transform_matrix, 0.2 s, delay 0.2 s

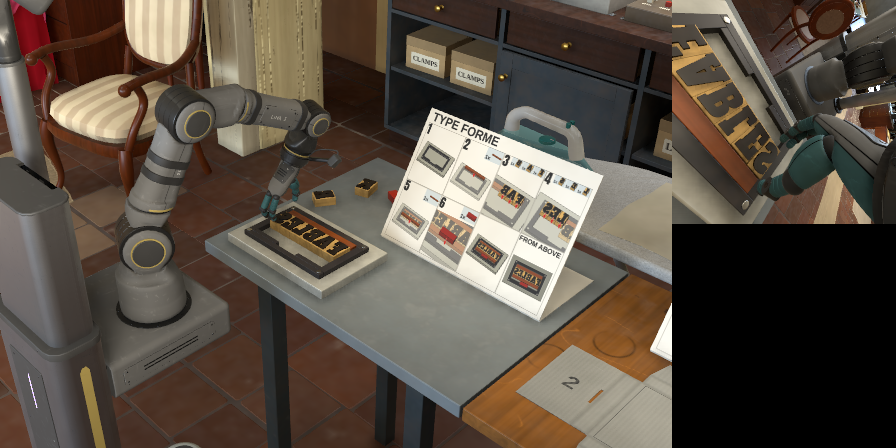R 400 -14 75, 26 26 -93, -96 1 -26, 57, tips 12 4 105, 18 73 105, 4 74 105. Base. Camera -646 -1231 1044, 60 60 -53, 71 -71 0
matrix: 0.056 -0.965 0.257 0.400 -0.965 0.014 0.262 -0.014 -0.257 -0.263 -0.930 0.075; gripper: 0.057; thumb: 0.012 0.004 0.105; index: 0.018 0.073 0.105; middle: 0.004 0.074 0.105
base: 0.000 0.000 0.000

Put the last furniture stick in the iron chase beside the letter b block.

matrix: 0.056 -0.965 0.256 0.400 -0.965 0.013 0.263 -0.014 -0.258 -0.262 -0.930 0.097; thumb: 0.012 0.003 0.105; index: 0.018 0.074 0.106; middle: 0.003 0.074 0.105
